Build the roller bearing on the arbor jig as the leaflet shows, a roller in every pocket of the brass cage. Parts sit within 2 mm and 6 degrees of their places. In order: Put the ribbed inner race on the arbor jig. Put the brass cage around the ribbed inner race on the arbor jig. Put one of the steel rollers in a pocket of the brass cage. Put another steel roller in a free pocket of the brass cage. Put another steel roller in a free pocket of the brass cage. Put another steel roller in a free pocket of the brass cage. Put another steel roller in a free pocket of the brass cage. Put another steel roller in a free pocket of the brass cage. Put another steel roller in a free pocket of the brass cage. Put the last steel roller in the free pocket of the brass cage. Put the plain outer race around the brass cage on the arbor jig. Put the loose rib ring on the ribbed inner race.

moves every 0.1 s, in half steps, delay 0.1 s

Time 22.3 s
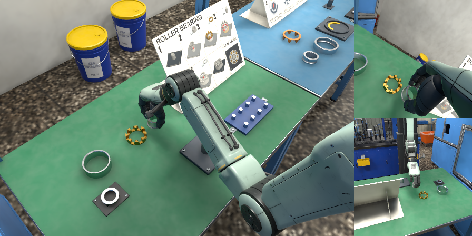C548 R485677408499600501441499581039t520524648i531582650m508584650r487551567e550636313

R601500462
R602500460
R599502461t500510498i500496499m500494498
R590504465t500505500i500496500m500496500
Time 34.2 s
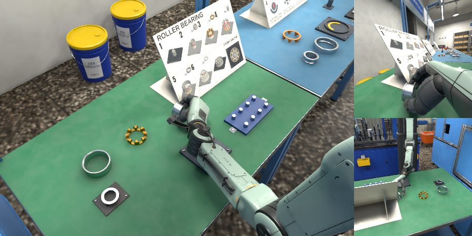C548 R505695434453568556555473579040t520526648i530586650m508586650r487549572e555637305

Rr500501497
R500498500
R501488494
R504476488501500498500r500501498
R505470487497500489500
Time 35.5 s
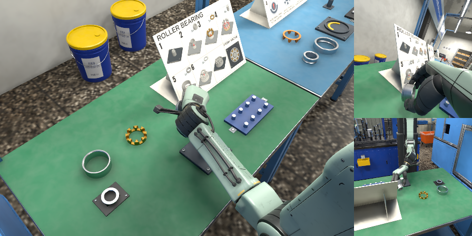C548 R509680424487592537537470588040t520526649i530585650m508586650r487551567e556638302

R507482477483496467500
R509486473483496467500
R509488473485496468500
R509492473485496468500
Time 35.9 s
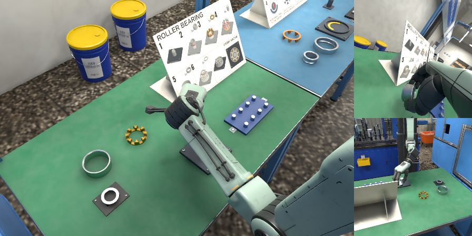C548 R512677418510596526526473592040t520526649i530585650m508586650r487551567e553637305

R510496472483496467500
R510498472483496467500
R510500472483496467500
R510500472483498467500
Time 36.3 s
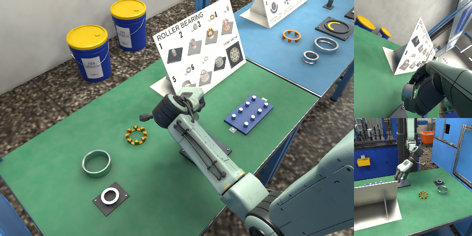C548 R515677411534593515517479596040t520526649i530585650m508586650r487551567e550637307

R510500472483498467500
R510500472483496467500
R508500471483496467500
R511502470483496467500
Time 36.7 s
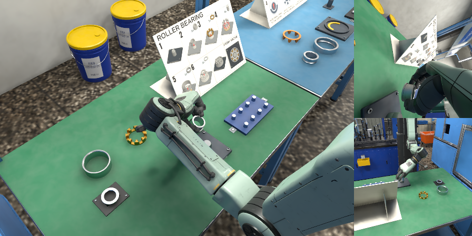C548 R518676404556582505510487599040t520526649i530585650m508586650r487551567e547636309

R511504470483496467500
R511504470483496467500
R511506470485496468500
R515512472488498476500
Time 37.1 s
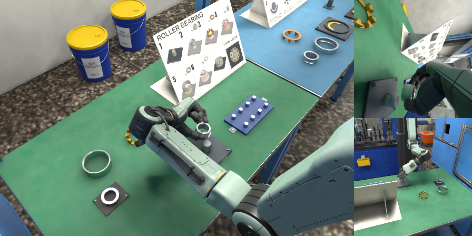C548 R521677397573568499505496600040t520526649i530585650m508586650r487551567e545636310

R518516473
R516514479497500496500
R508506488
hold
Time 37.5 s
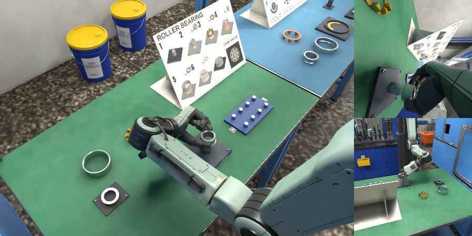C548 R525679392579561497504500600040t520526649i530585650m508586650r487551567e546636308

hold
hold
Rt499516497i500493499r500501500
hold
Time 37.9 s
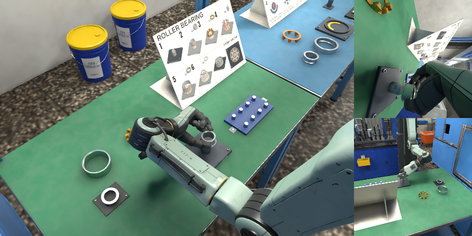C548 R525680392579561496504500600040t520526649i531585650m508586650r487551567e546636307

hold
hold
R498504499503500504500
R496508498505500507500
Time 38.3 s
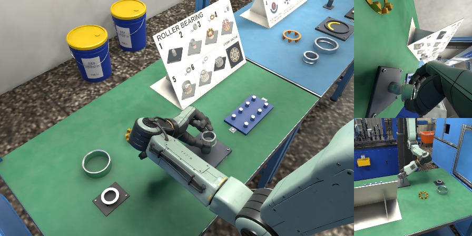C548 R525680392579562497504500600040t519526649i531585650m508586650r487552567e546636307

R498512499503500506500
R500514500
R499514502501500503500
R499514502
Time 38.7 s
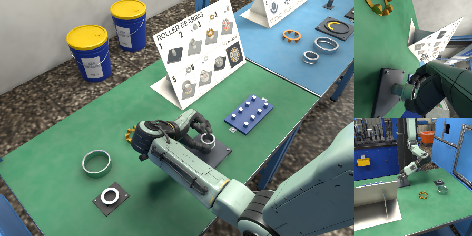C548 R524683392576565498504498600040t519526649i531585650m508586650r487552567e547636307

R500516500t501516497i499494498m499491497
R501518498
R498520499
R498522499
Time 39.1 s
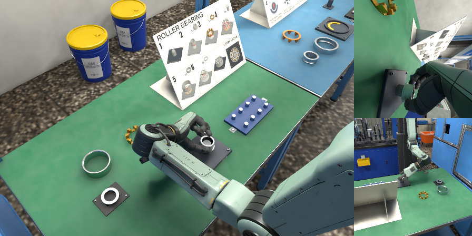C548 R524687392576565498504498600040t519527649i531586650m508585650r487552567e547636307

R500522500
R500520500
R500514500
R500510500
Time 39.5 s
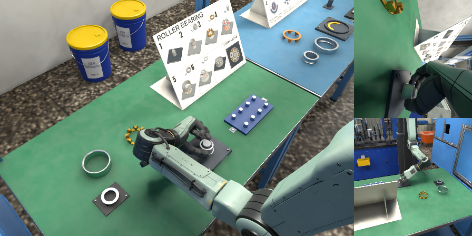C548 R524691392576565498505498600039t519527649i531585649m507585650r487552567e546636307

R500506500
hold
hold
R500504500t501508498i500497499m500496499
Rt499500500i500499500m500499500
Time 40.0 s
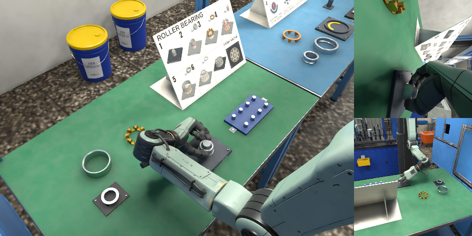C548 R524692392576565498504498600039t519526649i531585649m507585649r487552567e546636307

Rt500499500i500501500m500501500
Ri500501500
R501500498i500502500m500501500
R503494499t500499500m500501500
R502480501t500495500i500505500m500505500r500500501
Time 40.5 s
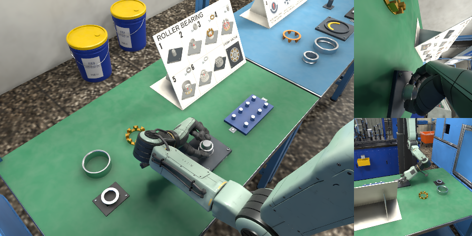C548 R524693392576565498504498600043t519524649i531587649m507587650r487552567e546636307

R497462501t500490500i500508500m501509500r500498505
R487448503499498511500t500489500i500511501m501511500r500499506
R474444507500496522500t500490500i500512501m501511500r500499506
R452462514499496529500t500490500i500512500m500511500r500499506
